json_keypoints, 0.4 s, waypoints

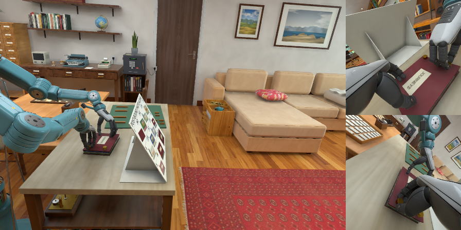R 447 -102 841, -1 -1 -100, 68 73 -1, 9, tips 14 34 124, 24 59 126, 5 56 125. L 552 -6 842, -21 -27 -94, -66 74 -6, 56, tips 17 -12 124, 21 -83 125, 5 -83 125. Base. Camera 293 -1109 1388, 49 79 -36, 86 -51 6
{"right": {"points": [447.8, -101.1, 961.0, 436.7, -113.0, 841.2, 456.6, -91.8, 840.8], "thumb": [13.8, 33.6, 123.7], "index": [23.6, 59.4, 125.7], "middle": [5.3, 56.1, 124.7]}, "left": {"points": [577.4, 25.8, 954.5, 526.9, 21.6, 839.4, 577.1, -34.6, 844.2], "thumb": [17.3, -12.4, 123.9], "index": [21.2, -83.4, 125.5], "middle": [4.9, -82.6, 125.0]}, "base": [0.0, 0.0, 0.000]}

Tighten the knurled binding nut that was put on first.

{"right": {"points": [448.1, -99.2, 961.4, 437.6, -99.7, 841.5, 457.6, -100.4, 841.4], "thumb": [17.9, 50.4, 118.1], "index": [22.0, 48.6, 122.2], "middle": [5.8, 50.4, 122.3]}, "left": {"points": [576.0, 26.8, 948.2, 524.1, 24.2, 833.1, 576.3, -34.4, 837.7], "thumb": [15.3, -10.0, 124.1], "index": [21.1, -83.6, 125.5], "middle": [4.5, -83.3, 124.9]}, "base": [-0.1, -0.1, 0.000]}
